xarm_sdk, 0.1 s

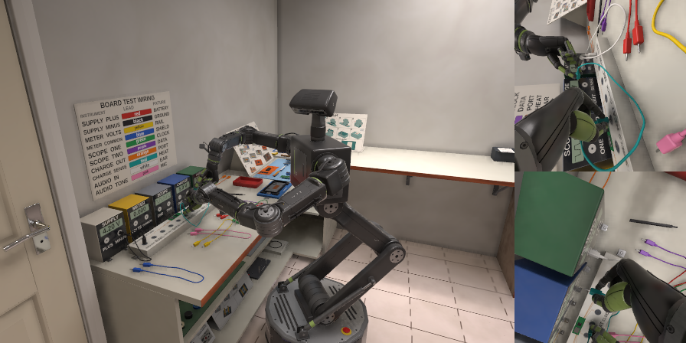R 537 -204 104, 71 44 -55, -37 -43 -83, 0, tips 15 36 125, 16 58 126, 7 44 64, -10 43 56, -22 42 51. L 597 -51 58, 69 -26 -67, 29 95 -7, 0, tips 14 -37 123, 16 -57 125, 7 -45 63, -10 -43 56, -22 -41 51. Base. Camera 547 1271 665, -19 -93 -32, -98 21 -2
right.set_servo_cartesian([536.7, -204.5, 103.7, -123.5, -8.4, -52.9])
right.set_gripper_position(2)
right.move_thumb(14.6, 36.0, 124.8)
right.move_index(15.9, 58.0, 126.3)
right.move_middle(7.0, 44.4, 63.7)
right.move_ring(-10.3, 42.7, 56.4)
right.move_little(-21.9, 41.8, 51.2)
left.set_servo_cartesian([596.6, -51.2, 57.7, -174.4, 47.4, 167.0])
left.set_gripper_position(0)
left.move_thumb(14.4, -36.8, 123.5)
left.move_index(16.1, -56.6, 125.4)
left.move_middle(6.7, -45.0, 62.5)
left.move_ring(-10.2, -42.8, 56.4)
left.move_little(-21.8, -41.4, 50.9)
base.move(0.0, 0.0, 0.0)

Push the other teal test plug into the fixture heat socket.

right.set_servo_cartesian([537.3, -204.4, 103.4, -123.5, -8.3, -52.9])
right.set_gripper_position(0)
right.move_thumb(16.2, 47.5, 121.4)
right.move_index(17.0, 46.6, 122.9)
right.move_middle(6.9, 44.3, 63.7)
right.move_ring(-10.4, 42.8, 56.1)
right.move_little(-21.5, 41.8, 51.3)
left.set_servo_cartesian([598.3, -48.4, 50.5, -175.5, 47.2, 166.7])
left.set_gripper_position(3)
left.move_thumb(20.4, -71.1, 105.7)
left.move_index(23.6, -20.4, 103.4)
left.move_middle(6.5, -44.9, 63.2)
left.move_ring(-10.4, -43.0, 56.9)
left.move_little(-21.5, -41.4, 50.9)
